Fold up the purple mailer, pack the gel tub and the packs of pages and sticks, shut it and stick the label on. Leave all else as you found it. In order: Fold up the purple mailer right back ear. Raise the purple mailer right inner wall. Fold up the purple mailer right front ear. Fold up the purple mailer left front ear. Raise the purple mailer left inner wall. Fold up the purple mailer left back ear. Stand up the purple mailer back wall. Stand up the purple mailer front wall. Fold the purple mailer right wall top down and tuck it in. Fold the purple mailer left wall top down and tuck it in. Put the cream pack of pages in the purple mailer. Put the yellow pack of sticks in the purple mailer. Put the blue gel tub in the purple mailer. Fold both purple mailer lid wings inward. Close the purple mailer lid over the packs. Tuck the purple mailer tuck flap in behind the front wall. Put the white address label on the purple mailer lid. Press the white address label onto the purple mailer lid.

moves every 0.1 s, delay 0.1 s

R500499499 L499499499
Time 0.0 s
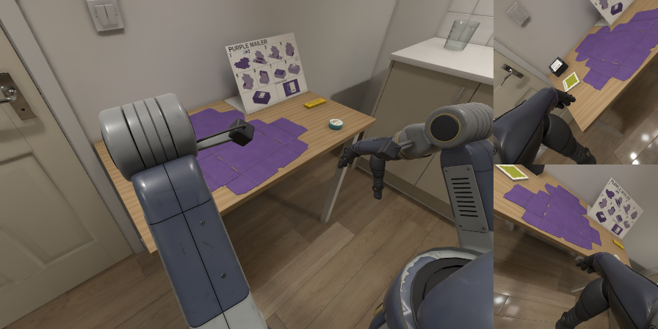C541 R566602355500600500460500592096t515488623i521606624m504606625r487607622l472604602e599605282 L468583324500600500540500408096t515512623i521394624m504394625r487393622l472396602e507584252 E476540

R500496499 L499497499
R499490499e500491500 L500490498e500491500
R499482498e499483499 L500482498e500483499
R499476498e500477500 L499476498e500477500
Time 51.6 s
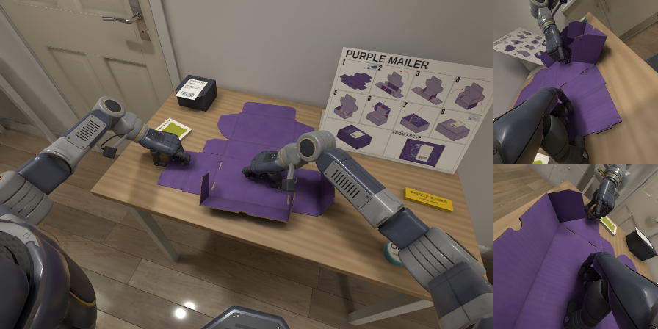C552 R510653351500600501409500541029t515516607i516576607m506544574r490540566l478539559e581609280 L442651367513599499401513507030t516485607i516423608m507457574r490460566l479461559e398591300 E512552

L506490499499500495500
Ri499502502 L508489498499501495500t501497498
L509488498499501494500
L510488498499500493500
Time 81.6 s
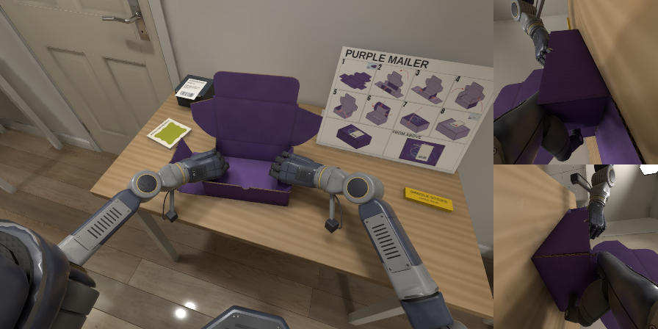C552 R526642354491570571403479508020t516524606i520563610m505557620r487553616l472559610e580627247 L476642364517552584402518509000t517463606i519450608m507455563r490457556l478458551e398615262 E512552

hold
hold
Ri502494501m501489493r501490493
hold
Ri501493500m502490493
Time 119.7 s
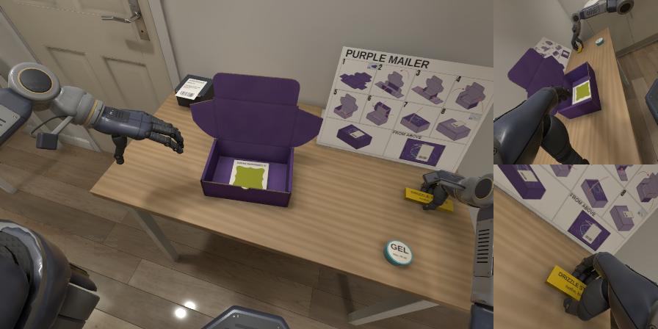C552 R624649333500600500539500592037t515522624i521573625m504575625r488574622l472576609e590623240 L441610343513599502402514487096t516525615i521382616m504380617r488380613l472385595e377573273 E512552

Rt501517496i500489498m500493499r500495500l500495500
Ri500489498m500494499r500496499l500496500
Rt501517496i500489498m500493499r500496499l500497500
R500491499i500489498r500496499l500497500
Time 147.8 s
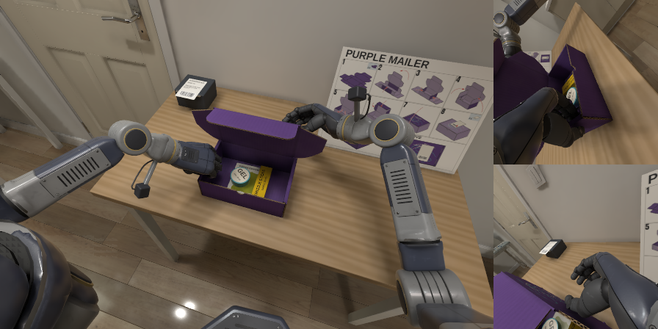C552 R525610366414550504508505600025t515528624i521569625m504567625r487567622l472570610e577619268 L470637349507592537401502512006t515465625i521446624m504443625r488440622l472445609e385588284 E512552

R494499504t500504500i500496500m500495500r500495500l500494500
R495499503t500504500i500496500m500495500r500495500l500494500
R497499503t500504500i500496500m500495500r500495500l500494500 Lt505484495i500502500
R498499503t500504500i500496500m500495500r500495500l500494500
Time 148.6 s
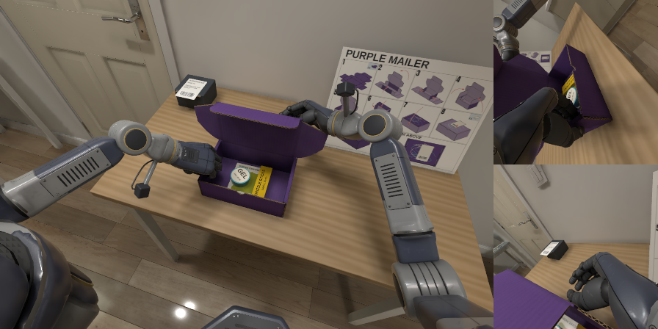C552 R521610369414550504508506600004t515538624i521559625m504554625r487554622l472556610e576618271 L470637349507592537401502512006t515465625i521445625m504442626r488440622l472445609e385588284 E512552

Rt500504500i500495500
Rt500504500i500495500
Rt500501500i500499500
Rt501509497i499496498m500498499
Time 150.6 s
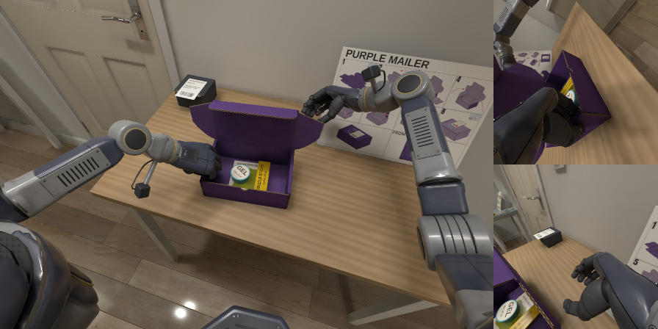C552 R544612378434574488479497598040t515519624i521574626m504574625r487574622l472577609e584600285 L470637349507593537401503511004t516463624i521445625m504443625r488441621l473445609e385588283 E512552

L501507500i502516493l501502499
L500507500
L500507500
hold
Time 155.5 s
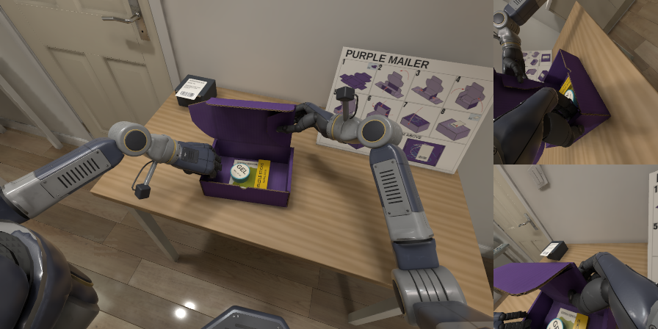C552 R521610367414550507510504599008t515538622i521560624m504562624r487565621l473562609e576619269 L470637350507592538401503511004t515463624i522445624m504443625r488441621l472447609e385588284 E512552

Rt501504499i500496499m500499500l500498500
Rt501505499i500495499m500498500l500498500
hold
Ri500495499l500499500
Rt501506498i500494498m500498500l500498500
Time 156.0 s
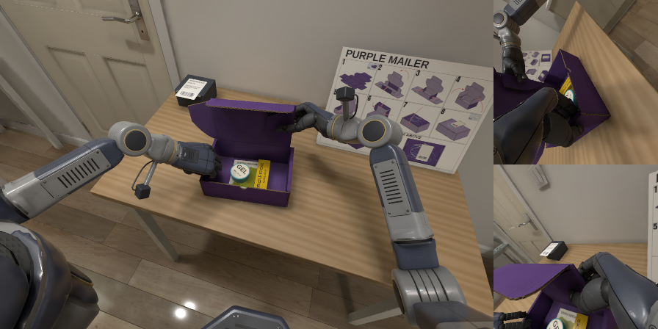C552 R521610367414550507510504599006t515538623i521559624m504560624r487565621l473560609e576620269 L470637349507592538401503511004t515463624i522445624m504443625r488441621l472447609e385588283 E512552

hold
hold
Rt501508497i499494498m500498499 L501506498t503475489i498512495m500507497r500502499
Rt501513495i499491497m500497499r500499500 L500504497t500494498i500503499m500502499r500501500
Rt502516494i499489497m500496499 L500502497t500501500i501499500m500499500r500499500l500499500
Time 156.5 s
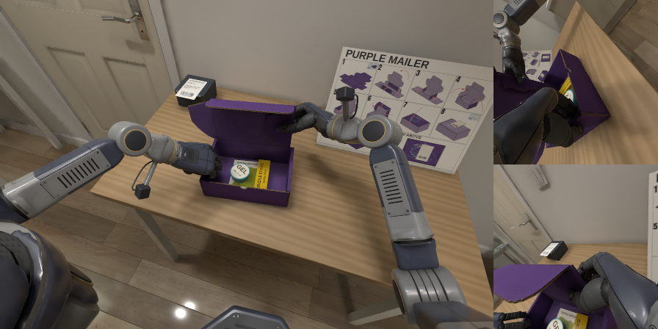C552 R521610367414550507510504599004t515539622i521557624m504559624r487565621l473558609e576619269 L470637349507592538401503511005t515464624i521444625m504443625r488441621l472447609e385588283 E512552

Rr501498500 L500500496t500502500i501498500m500498500r500497500l500497500
Rt502516494i500489496m500496499l500499500 L500498496t501503500i500497500m500497500r500496500l500496500
Rt502517493i500488495m500495498r500498500l500498500 L499495495501500500500t501505500i500495500m500495500r500494500l500493500
L499483493505500499500t500513500i500486500m500487500r500487500l500483501e494493492
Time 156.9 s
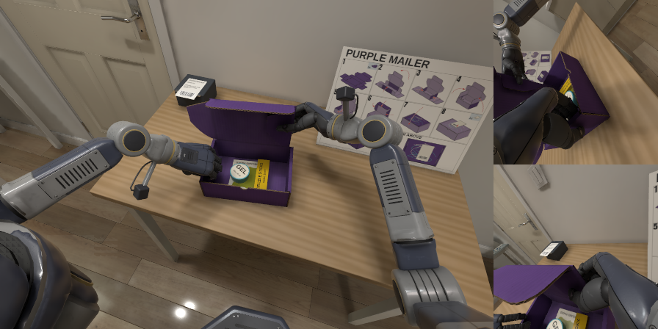C552 R521610367414550507510504599003t515539623i521557625m504558624r488563621l473558609e576619268 L470637348507593537401503511011t515467624i522441625m504440625r488438621l472443609e385588282 E512552

Rm500495498 L497473491507499498500t500514500i499486500m500487500l500484501
L491472495501495497500t500510500
Rr500498500l500498499 L485477502494492497500t500504500l501494499
L482483507489490496500i500498500r500499501
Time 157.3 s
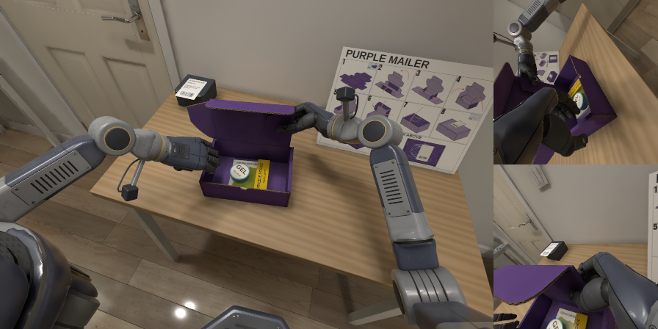C552 R521610367414550507510504599003t515539623i521556625m504558624r488561621l473556609e576620268 L466625347507592539400506505039t515481624i521427625m504426625r488426621l472426609e381584277 E512552

L481488508486489496500
L481490508485490496500l500499500e498489506
Rt501518493m501495498r500498500l501500500 L482490508486490496500e499488507
R500500499 L481489509486489497500
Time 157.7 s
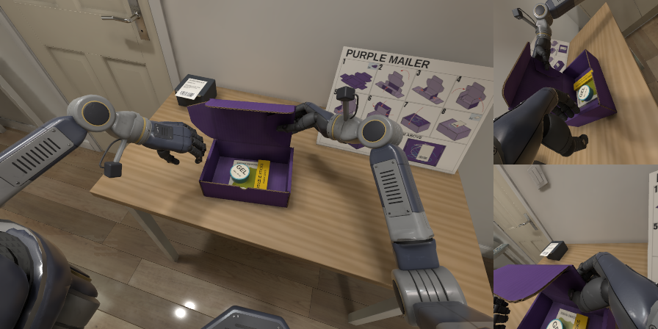C552 R521610367414550507510504599003t515539623i521556625m504557624r488560621l473556609e576619268 L458621349508597522401511489040t515481624i521426625m504426625r488425622l473424609e380580278 E512552

R501501499 L481490509486489497500
R501502498 L482490509486490496500
Ri499489496r500498500 L482490509486490496500
R500501499 L483490510486490496500
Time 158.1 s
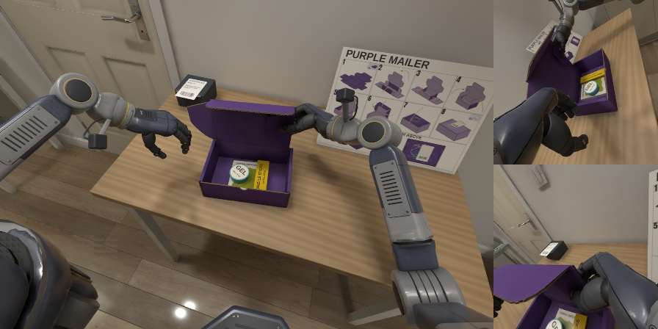C552 R521611367414550507510504599003t515539623i522557625m504557624r487558621l473556609e576620268 L450617353512599502405512471040t515481624i521426625m504426625r488425622l472423609e380577280 E512552

R500501499 L486491512487489496500e502490511
L489492515487489496500e504490515
Rt501517493m500494497r500497499 L492493518487489496500e507492519
L498495523488488495500e511496524
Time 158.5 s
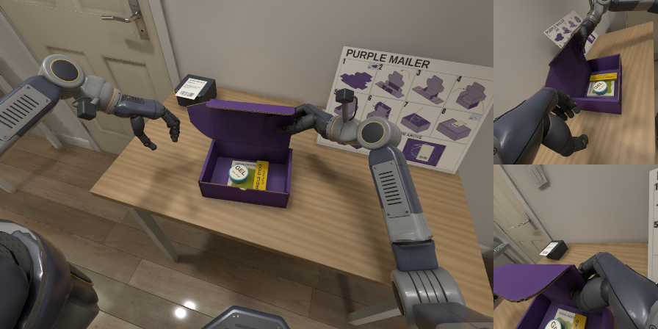C552 R521611367414550507510504599003t515539623i521557625m504557624r487558621l473556609e576620268 L444613360520596482413509451040t515481624i521426625m504426625r488425622l472423609e382572287 E512552

L503496528488488494500e514497526
L507497531489488494500e517498529
L509498533489487494500e520500530
L510498533489487494500e522500529
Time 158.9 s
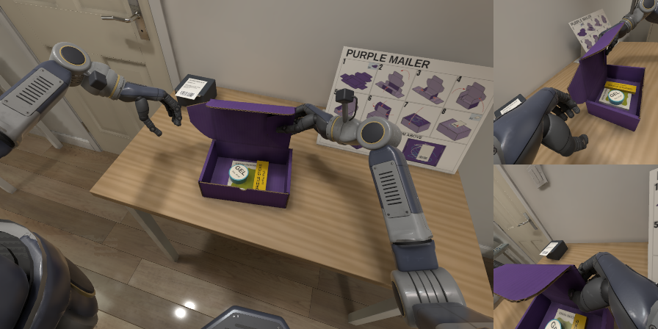C552 R521611367414550507510504599003t515539623i521557625m504557624r487557621l473556609e576620268 L446612371532590471423507437040t515481624i521426625m504426625r488425622l472423609e387571296 E512552

L511498533489487494500e524498529
L511498533490487495500
L513498531490488495500
L523501521492490495500
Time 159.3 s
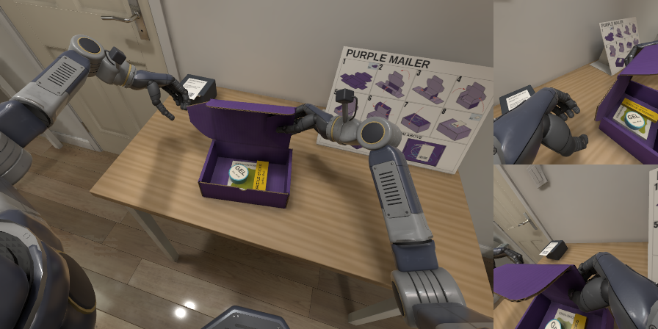C552 R521611367414550507510504599003t515539623i521557625m504557624r487557621l473556609e576620268 L452611386546581464437501422040t515481624i521426625m504426625r488425622l472423609e397571308 E512552

L533504511495493497500
R501499498 L531505501498497499500e509503507
L524504496e504501503
Rr501497499l499500500 L513501496
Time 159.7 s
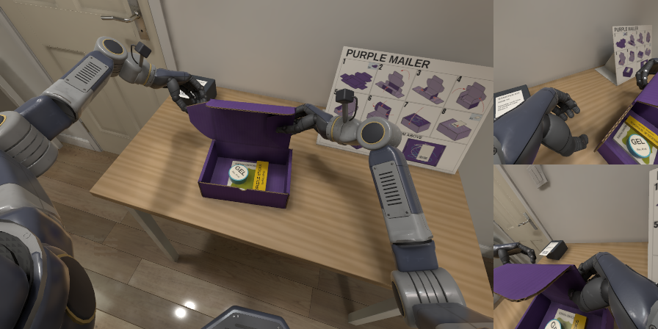C552 R521611367414550507510504599003t515539623i521557625m504557624r487557621l473556609e576620267 L464613390552576462443497418040t515481624i521426625m504426625r488425622l472423609e404572314 E512552

L505500497
hold
hold
hold
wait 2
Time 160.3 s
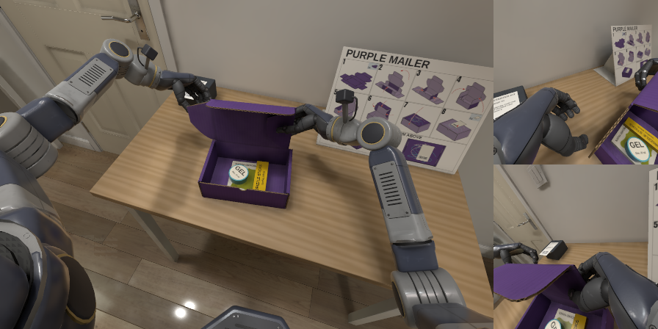C552 R521611367414550507510504599003t515539623i521557625m504557624r488557621l472556609e576620267 L466613390552577462444497417040t515481624i521426625m504426625r488425622l472423609e404572313 E512552

R501498498t500516494m500494497l500499500
hold
R501499498
Rt501518493i499488496m501493497l500499500
hold
R500500499
R500502499
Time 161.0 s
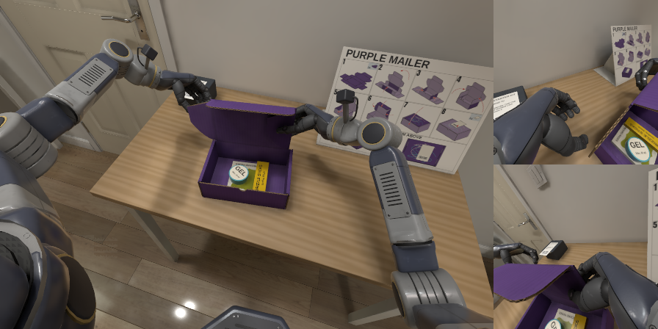C552 R521611367414550507510504599003t515538623i521556625m505556624r488556621l472555609e576620267 L466613390552577462444497417040t515481624i521426625m504426625r488425622l472423609e404572313 E512552

R500503498 L499499496
R500503498 L497499492500499500500
R500504499t500520492m500493496r500497499l501499500 L496499488500498499500
Rt501523490i498486494m500492496 L495499486500498498500
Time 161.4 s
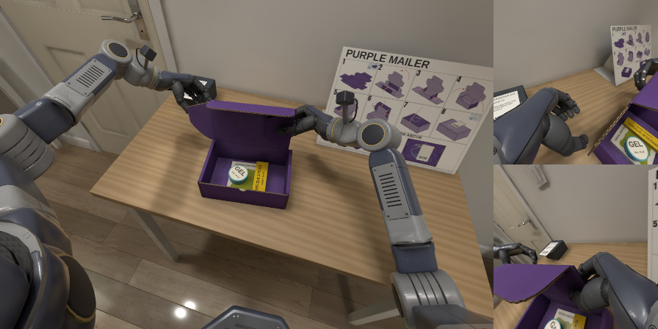C552 R521612367414550507510503599003t515538623i522556625m505556624r488556621l472555609e576620267 L465613389552577462444497417040t515481624i521426625m504426625r488425622l472423609e403573312 E512552

Rt501526488i498485493l500498499 L496500484498497498500
Rt501527487i499484493m500491495r501496498 L497501482497496497500
L500500480496495495500
L504499478496493494500e484507480
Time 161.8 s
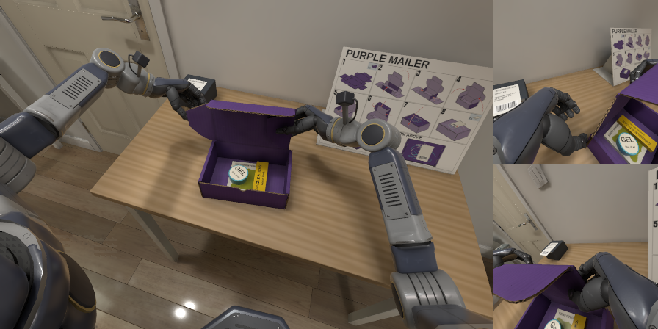C552 R521612367413550507510503599002t515538623i520555625m505556624r488556621l473554609e576620267 L464613382557574463448497415038t515479624i521426625m504426625r488425622l472423609e396575306 E512552

R501503499 L510498479496492493500t501502500e485506479
L516496482495491492500t501503501i500500501
L521494487495490491500
L523495491495490491500
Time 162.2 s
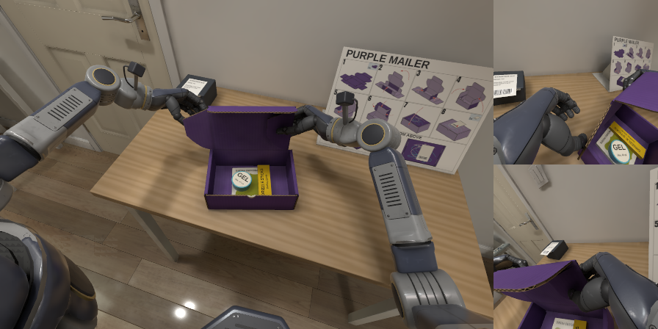C552 R521612367414550506509503600002t515538623i522555625m505556624r488556621l473557609e576620267 L468612374568565466458496409038t514479624i521425625m504426625r488425622l472423609e390578297 E512552

L520496494496491492500t502503500
L515497496497492493500t503504500
L510498497498495496500
Rt501527488i498485493r500496498l502494498 L505500498499498498500
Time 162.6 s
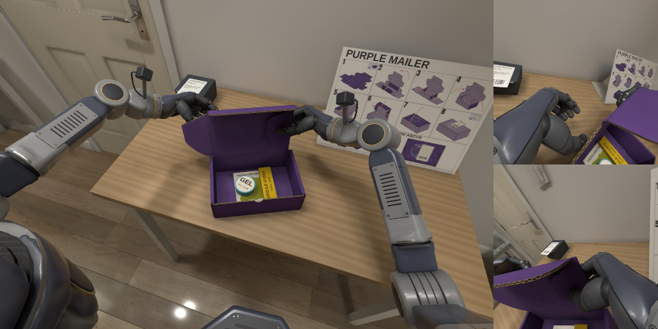C552 R521612367413550506509503600002t515538623i522555625m505556624r488557621l472558610e576620267 L476610372580553473471495404040t514480624i521426626m504426625r488425622l472423609e388583293 E512552

L502500499
hold
Rt502526488l501495498
R502505500 Lt502502500
R502507500
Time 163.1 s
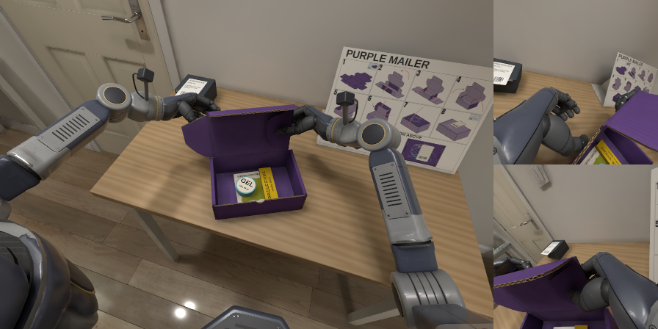C552 R521612367413550506508503600002t514538623i521555625m505556624r488557621l473559609e576620267 L477610372581552473472494404040t515481624i521426626m504426625r488425622l472423609e389583293 E512552

R502508500 L500500499501500503500e498490503
Rt501526489l500496499 L497500498501501507500e496482504
R502508500498502499500 L494499498501501512500
L492500498501501515500
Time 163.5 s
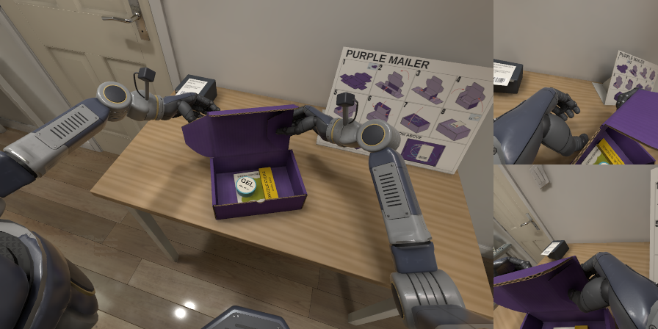C552 R521612367413549506508502600002t515538623i521555625m505556624r488557621l473559609e576621267 L476610372579555473472494404039t516480624i521426626m504426625r488425622l472423609e388580294 E512552

L492500497501502516500
L492500497500502515500t500504500
L491500496500501510500
L488501495t499504500
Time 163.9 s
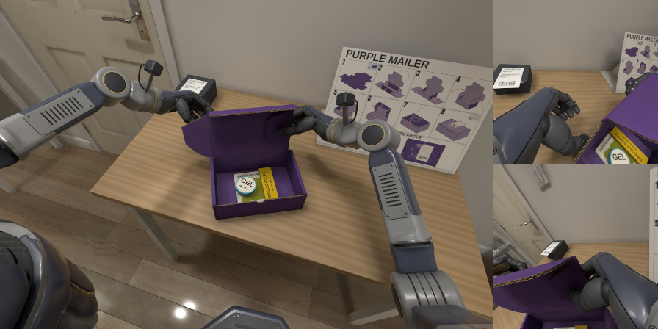C552 R521612367413549506509503600002t515538623i521555625m505556624r488557621l473559609e576621267 L472611371564571472472489405039t517480624i521426626m504426625r488425622l472423609e386567296 E512552

L485502494
L485502494500499500500t499503501
L490502495t499502501
L496501497
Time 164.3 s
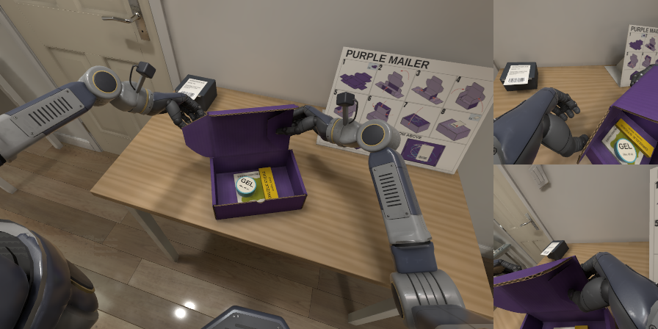C552 R521612367413549506509503600002t515538623i521555625m505556624r488557621l473559609e576621267 L466612369562574473473488405041t516482624i521426626m504426625r488425622l472423609e384567292 E512552

Lt499502500
hold
hold
L497501492500498499500e496497493
L495501485499496497500
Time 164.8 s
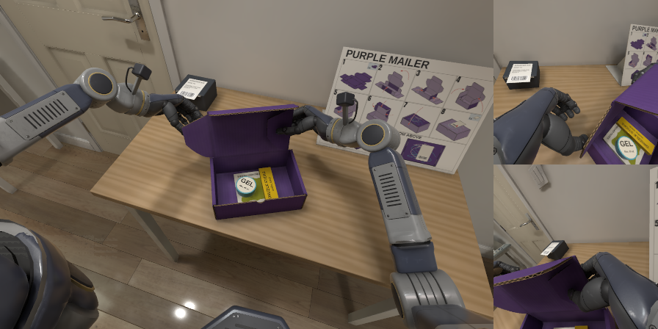C552 R521612367413549506509503600002t515539623i521555625m505556624r488557621l473559609e576621267 L464612368562574473473488405040t515481625i521426626m504426625r488425622l472423609e383567291 E512552

L498500481498494495500
R502507499499500499500 L505500479497493494500
R502508500499497499500 L513498483497491493500
R502508501498496499500 L520496488498489492500
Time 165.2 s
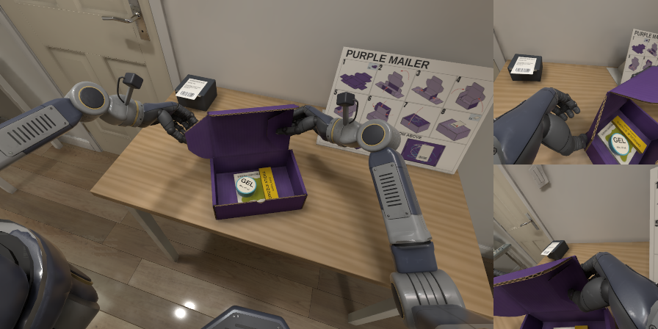C552 R521612367413549505507502600002t515539623i521555625m505556624r488557621l473559609e576620268 L464612361570568477482486403039t513480624i521426626m504426625r488425622l472423609e379567282 E512552

R501508501498495499500t500525489i499485493l499496499 L524495494498488491500t503503500e499489500
R501507500499495499500 L525494499498488491500
R502507500499496498500 L521495501498490492500t505500500
L515497501499492494500t505498500
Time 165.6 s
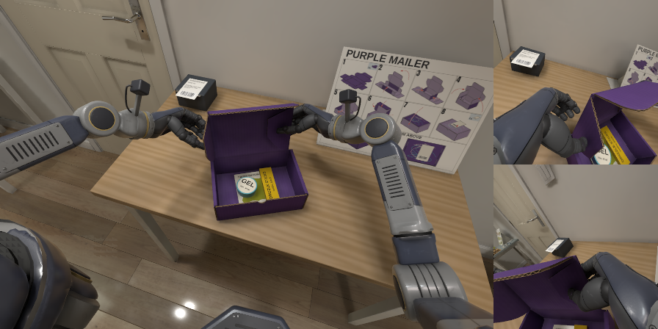C552 R521612367413549499500503600002t515539623i521556625m505556624r488557621l473558609e577618271 L473610359580558487495485401043t512484624i521426626m504426625r488425622l472423609e379563282 E512552

Lt505498500
R501507498t498523490i499483493l499497499 L503499500500499499500t504497500
L502500500
Lt503497500
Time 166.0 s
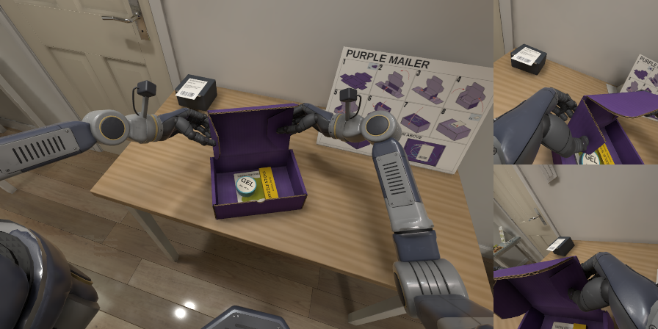C552 R521612367413550497498503600002t516540623i521557625m505556624r488556621l472557609e577618271 L477609359584554492501484401042t515483624i521426626m504426625r488425622l472423609e380560284 E512552

Lt503497500
Rl501498500
R501507499498499499500 L502499500500499500500t500494500i500506499m500504500r500506500l500506500
R501507499497497499500t497522491i498484493 L504499501499498499500t499495500
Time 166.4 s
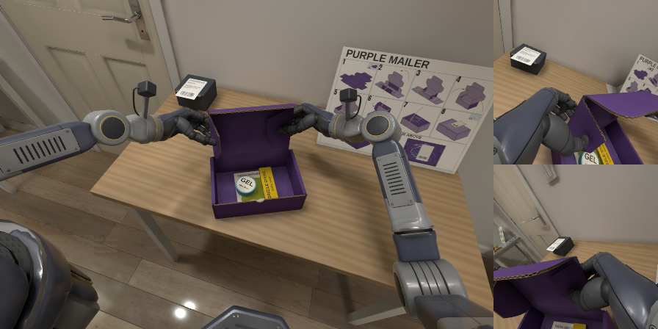C552 R521612367413550497498503600002t516539623i522557625m505556624r488556621l472556609e577617272 L477610359584554492501484401041t516482624i521426626m504426625r488425622l472424609e380560284 E512552

R500506499496496498500 L507500502498498498500t499495500i500503500m500504500r500506500l500505500
R500506500495496497500 L510500503t500494500i500499500m500499500r500506500l500505500
R500506500495495497500 L512500504r500501500l500505500
R500506499495495498500l501497499 L511500504t502492499i500504500m500501500r500503499l500502500
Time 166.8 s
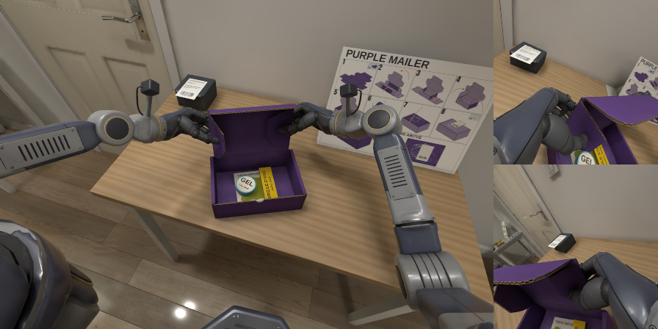C552 R521612368414551489492508599002t516539624i522556625m505556624r488556621l472556609e578614276 L480609361585552493502482402034t514478625i521429625m504429625r488432622l472432609e382557289 E512552

R500506499495495498500 L509500504m500503500
R500506499495495497500 L506500503t502494498i500505499m500504499l500501500
R500506499495495497500 L505500503t501494499i500504499m500504500l500503500
R500506498497496498500 Lm500503500
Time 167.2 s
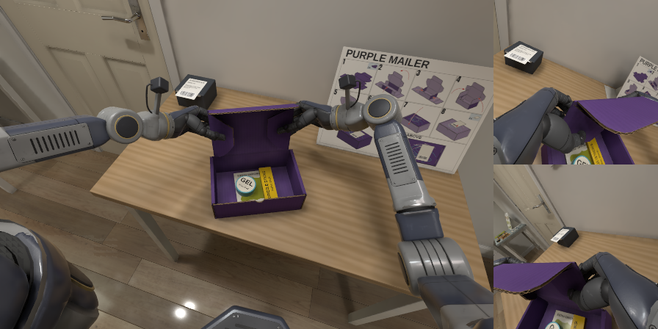C552 R521612368417551480485514598002t515538624i522556625m505556624r488556621l473554609e579610280 L483610362585552492502482402024t514472623i521434625m504432625r488434621l472434609e383555292 E512552

R500506498 L502499501t502495499i500502500
Lt502494499i500503500m500502500l500501500
Lt502492499i500503500m500503500l500501500
R501500499500500500500 Lt502492498i500504499r500501500l500502500
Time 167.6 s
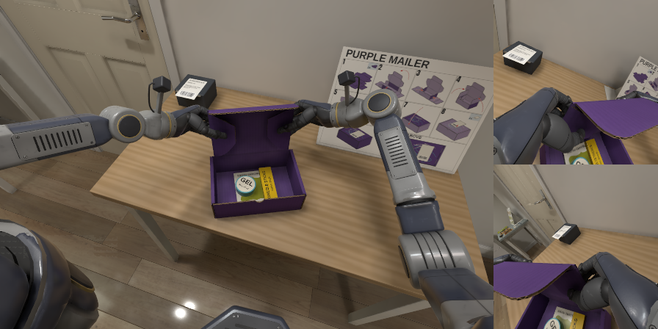C552 R521612368417551477482515597002t515538624i522555625m505556623r488556620l473554609e578609281 L483610363585552493502482402019t514470623i521437625m504434625r488434621l472436609e384555292 E512552

Rt496523490i498486494l502499500 Lt502491498i500505499m500503499l500503500
Lt502491497i499506498m500504499
Lt501491497i499507498r500501500
Lt501491497i499507498m500504499r500501500l501502500
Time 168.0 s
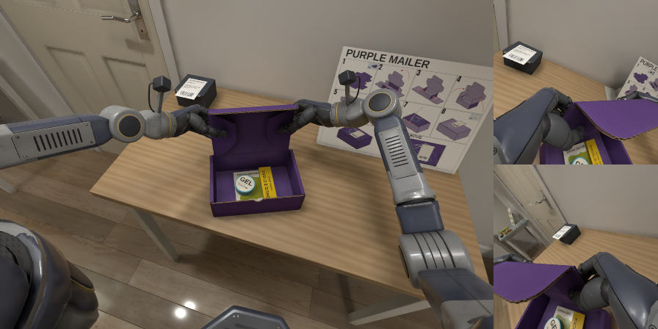C552 R521612367417551477482515597002t515538624i522555625m505555623r488555620l474554609e578609280 L483610363585552493503482402010t515464622i521439624m504438624r488435621l472439609e384555292 E512552

Rt498524489m500493496l499500500 Lt501492498i500507498r500501500
R501504500499499499500 Lt501492498i500507498m500504499r500502500
R501507499497498498500 L501500499t500492498i500508498m500504499l500501500
R501508499497498498500 L502500500t500490497i500509498m500505499
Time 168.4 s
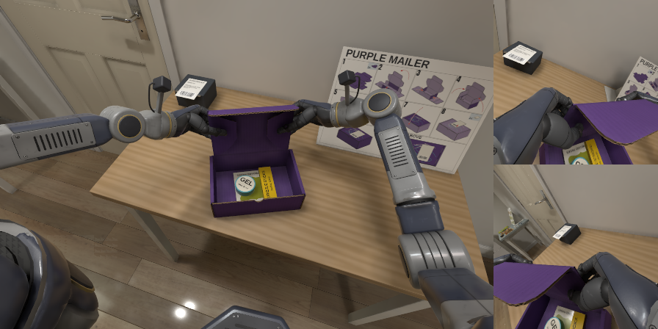C552 R521612367417551476482515597002t515538624i522555625m505555623r488555620l474554609e578609281 L483610363585552493503482402005t515460622i521441624m504440624r488437621l473440609e384554292 E512552

L503500501t501488496i499510497m500505498r500502499l500502500
Lt501487495m500505498l500502500
L502500500t501484494i499511496m500506498l500502500
Lt502483493i500512496
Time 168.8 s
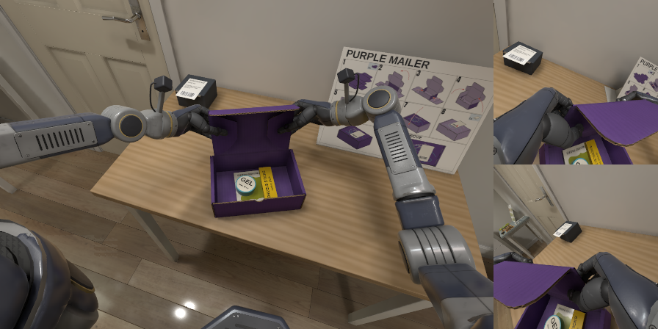C552 R521612368418551474480517596002t515538624i522555625m505555623r488555620l474554609e579607282 L484610363585552493503482402004t515461622i520443624m504442624r488439621l472442609e384554293 E512552

Lt502482493m501506498
Lt502480492i500513495m501507498r500501500l501501500
Lt502479491i499514494m501507497
Lt502477490i499515494m500508497l500502499
hold
Lt502476489r500501500
R501504499 L502500499
R501500499 L501499499499501500500
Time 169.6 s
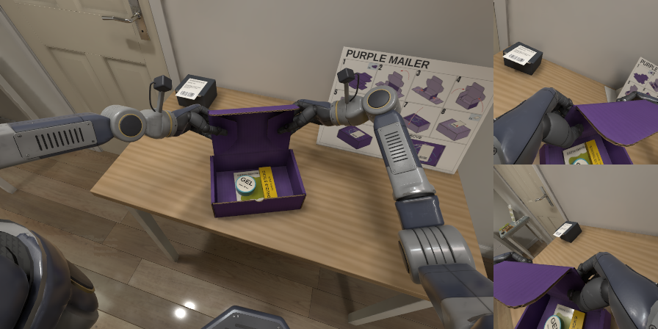C552 R521612368418551474480517596002t515538624i522555625m505555623r488555620l474554609e579607282 L483610364585552493503482402003t515461623i521444625m504443625r488441620l472443609e384555293 E512552

R502500500499503499500 L502499503499503500500
R504500501500505499500 L503499508500505500500t502477490r500501500l501500500
R505500502500507499500 L505499512500507500500t501480492i499513495m501507497
R506500503500508500500t498523490i498488495r500498499 L506499515500508500500t501484494i499511496m501506497
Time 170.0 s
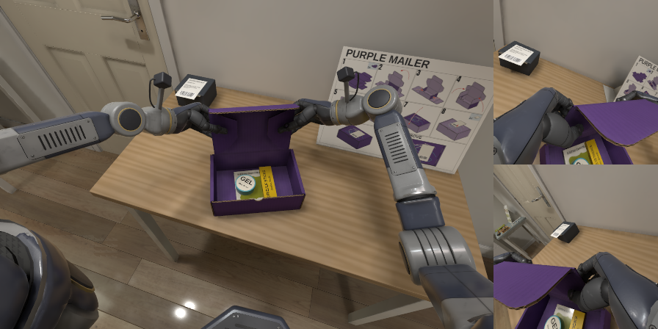C552 R522611368418552478485518597002t514538624i522555625m504555623r488555620l473554609e579608281 L484609366585552488497481402003t515461623i521444625m504443625r488441620l473443609e384565293 E512552

R507500503500509500500 L506499517500509500500
R507500503500510500500t498521491i498490496m500494497r500499499 L507499518501510500500
R506500503500510500500l500499500 L507499518501509500500
R506500503500509500500t499521491 L507499517500509500500
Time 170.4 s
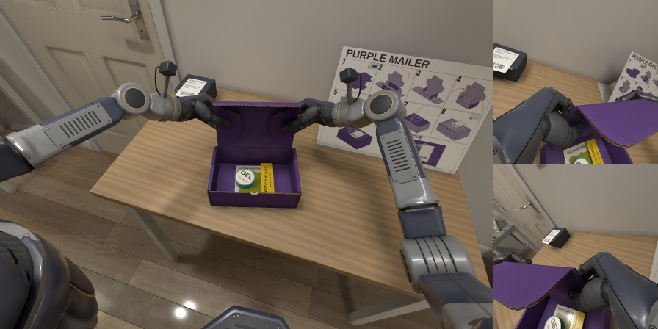C552 R524611370415552488497518598002t514538624i521555625m504555623r488556620l473554609e579611278 L486609372583552477485482403003t515461623i521444625m504443625r488442621l473443609e389574298 E512552

R505500502500508499500t500524489i500488495m501493496 L507499516500508500500
R504500502500507500500t500525489l500498499 L506499513500507500500
R503500501500505500500 L504499507
Rt500525489 L502499502500501500500
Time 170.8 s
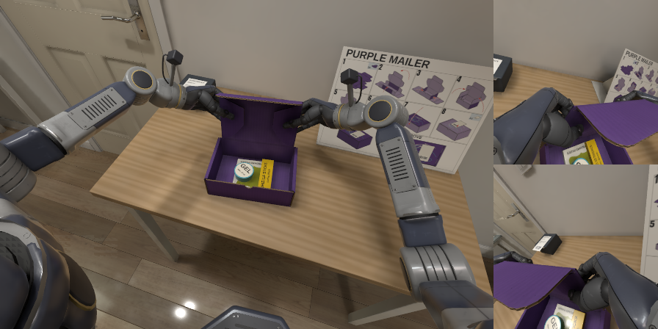C552 R526611372414552499510518598002t514538624i521555625m505555623r488556620l472554609e579613275 L489609379579552466472481406003t515461623i521444625m504443625r488442621l473443609e398578306 E512552

Lt500484494
hold
L500500498501500500500
R500501496504501500500 L500501496504500498500e498505496
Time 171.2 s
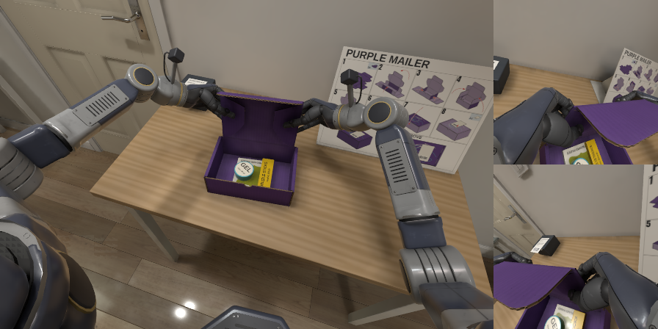C552 R526611372415552500511518598002t514538624i521555625m505555623r488556620l472554609e579613275 L489609380579552466472481406003t514461623i521444625m504443625r488442621l473443609e398578306 E512552

R499503493509501501500 L499502493508500496500
R499504488514500501500 L498504488513500494500t500483493i499512495
R498505485517500502500 L497505484516500492500t500480491i499514494
R497506484518500502500 L497505483516501491500t501477489i499515493m500507497r500501500
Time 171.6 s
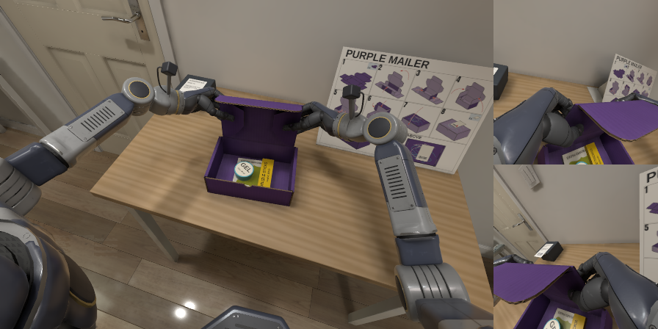C552 R526612369414549511512499599002t514538624i521555625m505555623r488556620l473553608e576621267 L488610376584549475471501404003t515461623i520443625m504443625r488442620l473443609e395589298 E512552

R497507484519500502500 L497506483516501491500t501476489i500516493
R497508484519499502500 L497508484517501491500e509541469
R498509484518498502500 L497509484517501492500t500477489m500508496r500502500e515540470
R498511486518498502500 L497510484517502492500e521540472
